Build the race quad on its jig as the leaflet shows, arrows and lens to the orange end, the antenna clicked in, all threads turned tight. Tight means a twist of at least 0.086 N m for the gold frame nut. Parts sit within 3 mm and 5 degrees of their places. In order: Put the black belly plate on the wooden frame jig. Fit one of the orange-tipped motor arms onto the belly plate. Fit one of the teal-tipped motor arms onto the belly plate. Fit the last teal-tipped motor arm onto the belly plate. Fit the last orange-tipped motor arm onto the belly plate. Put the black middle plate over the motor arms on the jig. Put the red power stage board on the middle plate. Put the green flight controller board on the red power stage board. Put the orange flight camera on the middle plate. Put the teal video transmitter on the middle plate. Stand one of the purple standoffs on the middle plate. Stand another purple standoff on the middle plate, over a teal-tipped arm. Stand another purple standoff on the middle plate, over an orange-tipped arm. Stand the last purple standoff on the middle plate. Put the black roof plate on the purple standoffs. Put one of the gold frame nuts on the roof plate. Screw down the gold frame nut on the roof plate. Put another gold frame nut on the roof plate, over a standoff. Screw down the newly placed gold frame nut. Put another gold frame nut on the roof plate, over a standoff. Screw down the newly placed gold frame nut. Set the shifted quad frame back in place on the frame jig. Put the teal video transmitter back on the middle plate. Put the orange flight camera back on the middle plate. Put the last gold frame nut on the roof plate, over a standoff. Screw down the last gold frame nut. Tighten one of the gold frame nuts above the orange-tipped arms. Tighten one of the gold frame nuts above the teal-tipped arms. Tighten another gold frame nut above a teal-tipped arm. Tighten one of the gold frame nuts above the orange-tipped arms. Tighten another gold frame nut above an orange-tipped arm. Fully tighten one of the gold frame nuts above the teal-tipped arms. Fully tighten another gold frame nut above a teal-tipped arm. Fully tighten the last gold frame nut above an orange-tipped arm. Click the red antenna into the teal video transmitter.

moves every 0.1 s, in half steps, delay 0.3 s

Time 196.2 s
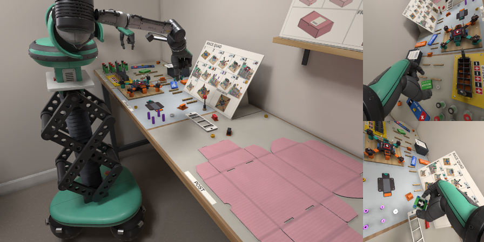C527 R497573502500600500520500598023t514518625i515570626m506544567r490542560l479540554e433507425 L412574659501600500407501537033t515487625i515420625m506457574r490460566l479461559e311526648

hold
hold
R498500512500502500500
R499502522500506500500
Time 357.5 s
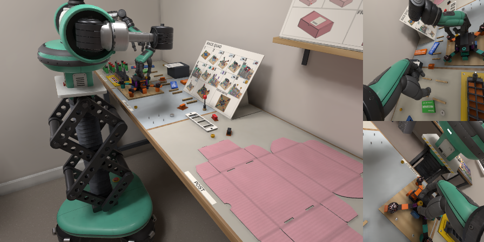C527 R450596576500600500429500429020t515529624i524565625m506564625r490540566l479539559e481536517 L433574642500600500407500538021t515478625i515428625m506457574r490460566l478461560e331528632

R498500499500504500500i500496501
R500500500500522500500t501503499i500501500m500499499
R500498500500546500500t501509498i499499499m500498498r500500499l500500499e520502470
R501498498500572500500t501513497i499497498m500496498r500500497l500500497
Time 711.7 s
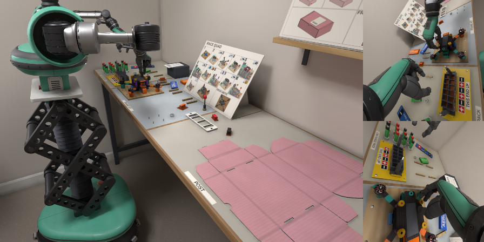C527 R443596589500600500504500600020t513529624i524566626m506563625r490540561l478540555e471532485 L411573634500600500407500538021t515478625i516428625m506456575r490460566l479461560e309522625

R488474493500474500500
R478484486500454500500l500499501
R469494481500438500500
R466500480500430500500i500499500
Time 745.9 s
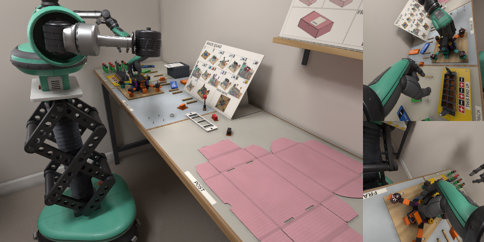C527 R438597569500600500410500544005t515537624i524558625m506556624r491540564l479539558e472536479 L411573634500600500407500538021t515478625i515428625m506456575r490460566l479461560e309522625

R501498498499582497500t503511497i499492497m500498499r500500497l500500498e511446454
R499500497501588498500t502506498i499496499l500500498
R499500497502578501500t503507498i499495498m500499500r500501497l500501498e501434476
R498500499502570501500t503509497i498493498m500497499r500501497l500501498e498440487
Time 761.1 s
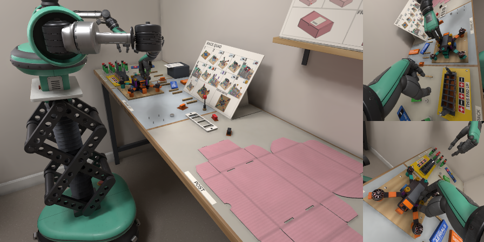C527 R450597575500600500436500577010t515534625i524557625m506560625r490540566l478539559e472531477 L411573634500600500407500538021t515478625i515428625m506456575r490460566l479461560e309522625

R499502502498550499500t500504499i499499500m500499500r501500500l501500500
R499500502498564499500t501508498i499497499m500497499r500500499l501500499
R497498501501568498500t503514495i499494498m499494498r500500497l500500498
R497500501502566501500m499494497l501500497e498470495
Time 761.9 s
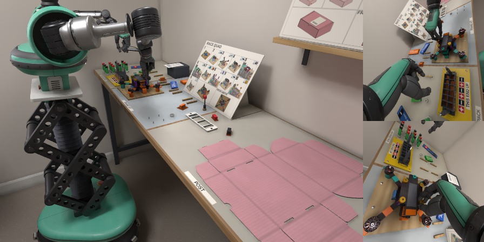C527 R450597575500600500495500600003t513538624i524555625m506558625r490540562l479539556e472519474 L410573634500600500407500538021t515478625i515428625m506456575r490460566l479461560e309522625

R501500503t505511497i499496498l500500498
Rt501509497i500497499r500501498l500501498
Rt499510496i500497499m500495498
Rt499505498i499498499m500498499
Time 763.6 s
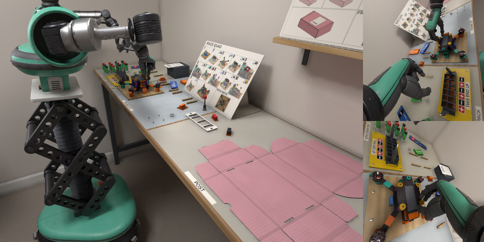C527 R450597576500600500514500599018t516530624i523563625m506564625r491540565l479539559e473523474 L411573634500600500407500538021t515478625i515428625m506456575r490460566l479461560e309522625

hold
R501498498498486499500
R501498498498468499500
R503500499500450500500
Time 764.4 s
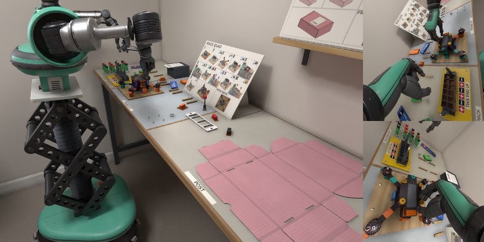C527 R450597575500600499487501599020t515529625i524564625m507565626r491540566l479539560e473522473 L411573634500600500407500538021t515478625i515428625m506456575r490460566l479461560e309522625

R498500499502426501500e493542535
R499500502502438501500
R499498502500456500500
R498500499500476500500
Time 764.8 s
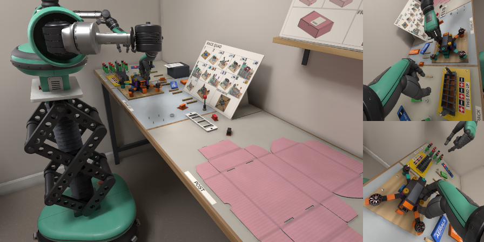C527 R451597575500600500439501579020t515529625i524564625m507565626r491540566l479539560e473531475 L411573634500600500407500538021t515478625i515428625m506456575r490460566l479461560e309522625

hold
hold
hold
hold
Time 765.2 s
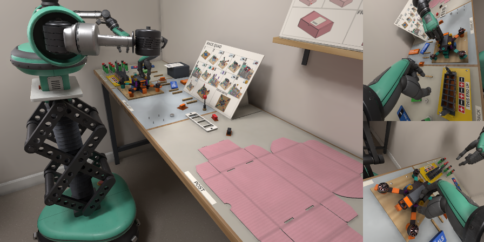C527 R450596576500600501419499559020t515529625i524564625m507565626r491540566l479539560e471535481 L411574634500600500407500538021t515478625i515428625m506456575r490460566l479461560e309522625

R502502501t500506500i500496501m500494500
R502504501
Rt500506500i500495500m500494500
R500502500498500499500t500504499i499497499m500497499
Rt501512496i499493498m499494497r499501498l500500498
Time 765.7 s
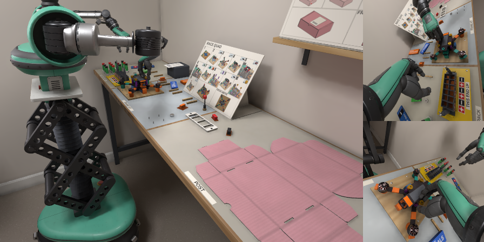C527 R451597576500600501420500559015t515532625i524563626m507561626r491540566l479539560e471535482 L411573634500600500407500538021t515478625i515428625m506456575r490460566l479461560e309522625

R500502500500506500500t501517494i498491497m499492496r500500497l501500497
R500502500500540500500r500500497
R500500500500576500500r500500497l501501497e511450458
R500498500501584498500t502512496i499495498m500496498r500500497
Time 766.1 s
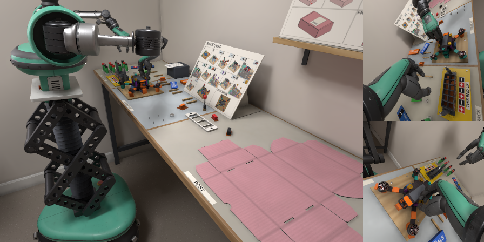C527 R451597576500600500420500560003t516539624i524557625m506557625r490540565l479539558e471535482 L411573634500600500407500538021t515478625i515428625m506456575r490460566l479461560e309522625

R499498502503576499500t503510497i499496499r500500497l500500498
R499498502502568501500t503507498i499497499m500496499r500500497l500500498e496434500
R499500502501566503500t504506498i499497499m500498499l500500498e495458504
R496502500499568502500t504504499i499497499m500499500r500501498l500501498e501506498
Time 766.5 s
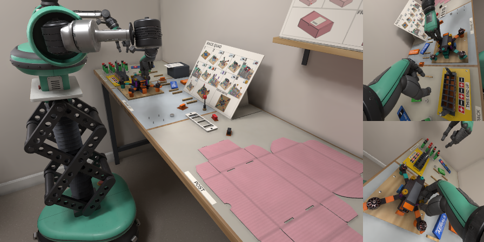C527 R451597576501600500458501591002t513539623i524557625m506557625r490540561l479540555e473527476 L410573634500600500407500538021t515478625i515428625m506456575r490460566l479461560e309522625

R496500498499570502500l500501499e505548496
R497500501500566500500t502502500r499502500l500501501e504566500
R501500503501544498500t501501500i500500501r500501502l500500502
Rr500500503l500499502
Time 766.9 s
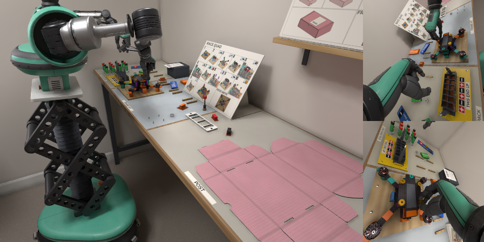C527 R450597576500600499506501600002t514539624i524556625m506555624r490541558l479540552e472519475 L411573634500600500407500538021t515478625i515428625m506456575r490460566l479461560e309522625

R502500501500504500500r500499503l500499502
Rt501501499i500499499m500501500l500499502
R500500500t501502499m501500500r500500502
Rt501500500i500502500m500502500r500500502l500500502
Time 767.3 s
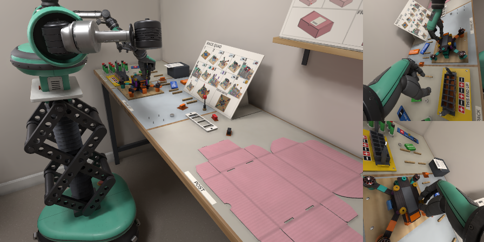C527 R450597576500600500531500595004t514537624i524557626m506555625r490541560l479540554e473528475 L411573634500600500407500538021t515478625i515428625m506456575r490460566l479461560e309522625

Rt501495501i500505501m500506501r500500502
Rt501493500i500507500m500508500r500499503l500500503
Rt500493500r500499503
Rm500503500
hold
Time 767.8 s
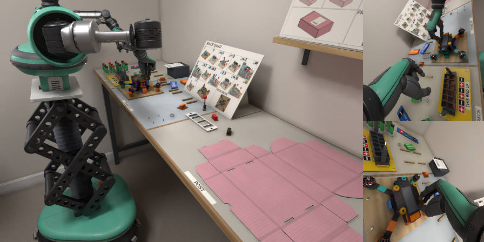C527 R450597576500600500531500595007t515536624i524559626m506558625r490541563l479540557e473528475 L411573634500600500407500538021t515478625i515428625m506456575r490460566l479461560e309522625

hold
hold
R500498500
hold
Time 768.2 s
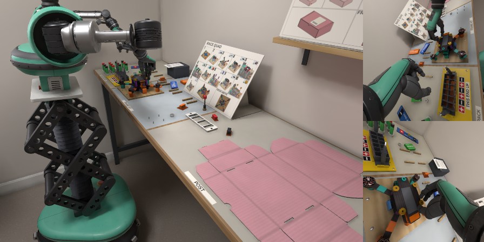C527 R450597576500600500531500595018t514531624i524564625m506564625r490540566l478539559e473528475 L411573634500600500407500538021t515478625i515428625m506456575r490460566l479461560e309522625

R500498500
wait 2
R500498500500484500500
R500498500500464500500
R501498498500446500500
R501500498500434500500e499482497
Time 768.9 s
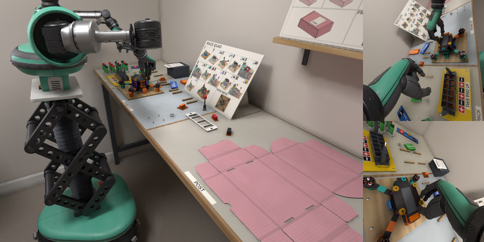C527 R450597576500600500530500595019t515530624i524564625m506564625r490540566l478539559e473528475 L411573634500600500407500538021t515478625i515428625m506456575r490460566l479461560e309522625

R502498501500428500500
R501496503500428500500
R499500502500426500500
R498500499500420500500
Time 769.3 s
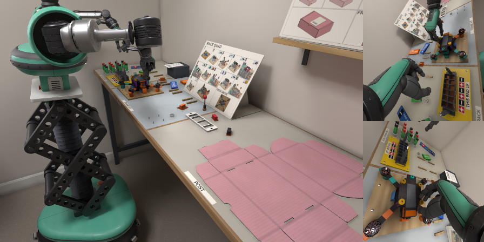C527 R451597576500600499489501599020t515529624i524564625m506564625r490540566l478539559e473526473 L411573634500600500407500538021t515478625i515428625m506456575r490460566l479461560e309522625

R499500497500416500500
R498500499500414500500e486532556
R499500502500416500500
R499498502500416500500
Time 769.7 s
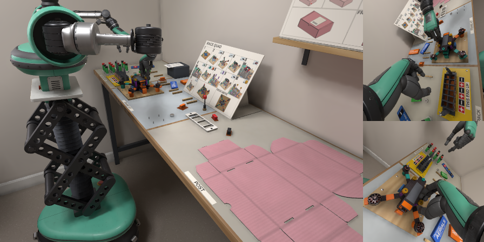C527 R451596576500600499437501578020t515529624i524564625m506564625r490540566l478539559e473532476 L411573634500600500407500538021t515478625i515428625m506456575r490460566l479461560e309522625

R500500500500416500500e471502577
R498500499500416500500
R500498500501424498500
R498500499499440497500
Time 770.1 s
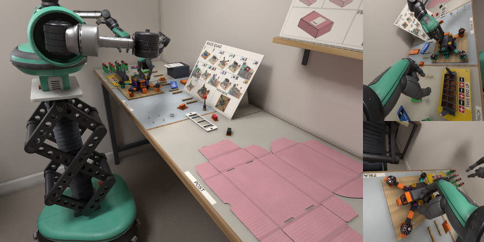C527 R451596576500600500404500527020t515529624i524564625m506564625r490540566l478539559e469538489 L411573634500600500407500538021t515478625i515428625m506456575r490460566l479461560e309522625

R500500500498462499500e477486540
R500500500498482499500
hold
hold
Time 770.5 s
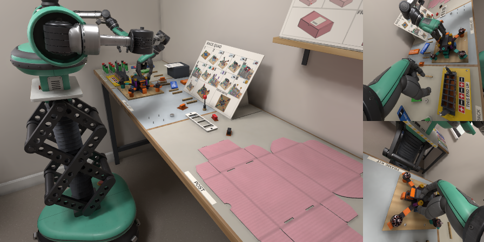C527 R450596576500600500403500477020t515529624i524564625m506564625r490540566l478539559e462538504 L411573634500600500407500538021t515478625i515428625m506456575r490460566l479461560e309522625

hold
R500502500t500505500i500496500m500495500
hold
R500502500i500496500m500495500
Rt501500500i499500500m501500500
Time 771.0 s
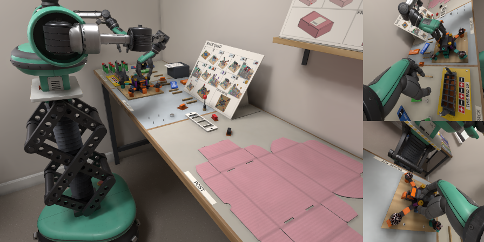C527 R451596576500600500404500473020t515529624i524564625m506564625r490540566l478539559e460536507 L411573634500600500407500538021t515478625i515428625m506456575r490460566l479461560e309522625

Rt501505499i499499500m500499499r500500499
R498500499500508500500t501512496i499494498m500494497r500500497l501500498
R501500498500548500500t500501500i501499500m500498500r500501500l501500500
R501500498501594498500t500502500i500499500e550500409
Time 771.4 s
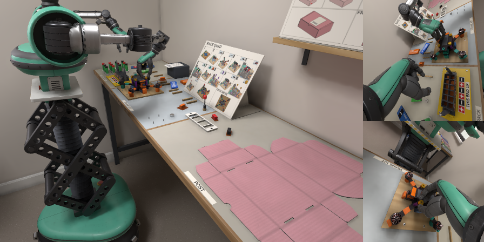C527 R451597576500600500404500473011t515533624i524560625m506559625r490540566l478539559e460536507 L411573634500600500407500538021t515478625i515428625m506456575r490460566l479461560e309522625

R502500496503616499500t501509497i499496499m499498499r500501499l500500499
R502500496502618501500t502518493i498492497m499492496r500500497l500500497e543484389
R501500498501610503500t502518493i498491497
R497498501502602501500t502514495m500493497r500500497l501500498e518450431
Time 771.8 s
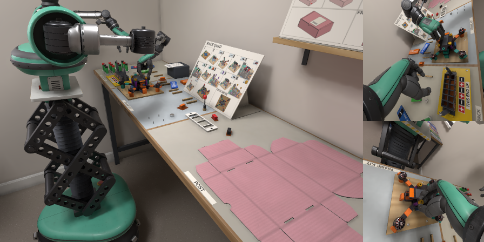C527 R451597576501600499400501507008t515535624i524559625m507558625r490540566l479539559e466537497 L411574634500600500407500538021t515478625i515428625m506456575r490460566l479461560e309522625

R495496502504576502500r500500497l501501498
R495496502504536502500t503512496l501501498e503466481
Rm500494497r500500497l500500498
Rt503511496m500495497l500500498
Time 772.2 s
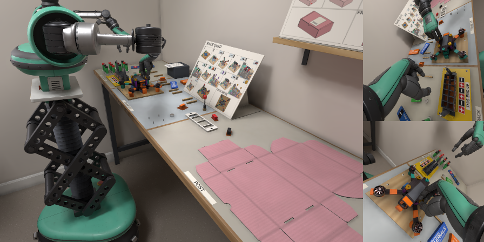C527 R451597576501600499437501578000t514543621i524557625m505554624r490541562l479539556e472531478 L411573634500600500407500538021t515478625i515428625m506456575r490460566l479461560e309522625

R495500504500500500500t502508497i498493498m500497498r500501497l500500498
Rt501506498i499494498m500499499l500501498
R496498503t501505499i499496499m501503502
Rt501503499i500498499r499501499l500501499
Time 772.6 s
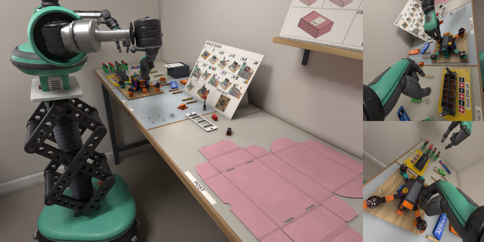C527 R451597575500600500450500587000t515543622i524557625m505552623r490541559l479540554e473527475 L411573634500600500407500538021t515478625i515428625m506456575r490460566l479461560e309522625

Rt501502500i500499500m500502501r500501500
Rt500501499m500500499r500500501l500499501
Rt500501499i499500499m500501499r500499501l500499501
Rt500501499i499500499m500502500
R497498501t500500499i499501499m500503500
Rt500500499i500501500m500505501
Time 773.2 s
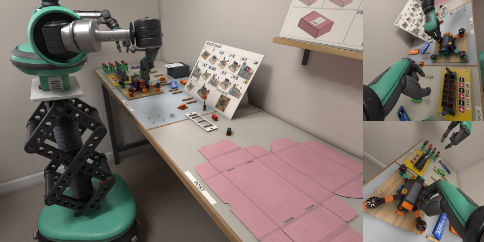C527 R451597576499600500451500587001t514538624i524559626m505550622r490542557l479541552e473527475 L411573634500600500407500538021t515478625i515428625m506456575r490460566l479461560e309522625

Rt501496500i500504500m500512503r500500502l500500502
Rt501494500i500505500m501514504r500500504
Rt501494501i500503500m501514504r500499503l501499505
Rt500497501m501504502r500500502
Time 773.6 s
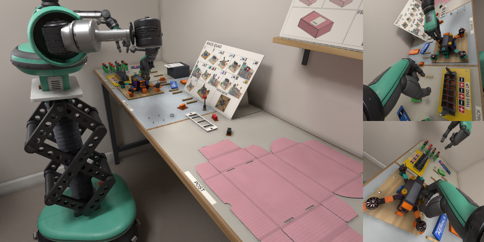C527 R451597576500600500451500587006t514535623i524561625m505552621r490541557l478540552e473526475 L411573634500600500407500538021t515478625i515428625m506456575r490460566l479461560e309522625

Ri500499500m500499500r500500502l500499504
R500498500r500500502l500500502
Rr500500502l500500502
Rr500500502
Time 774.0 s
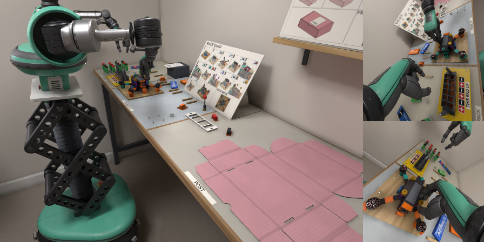C527 R450597576500600500450500587022t515529624i524565625m506567626r490541561l479539557e473526476 L410573634500600500407500538021t515478625i515428625m506456575r490460566l479461560e309522625

Rr500500502
Rr500500502
hold
Rt500505500i500496500m500495500
R498498499
Rt500505500i500495500m500495500
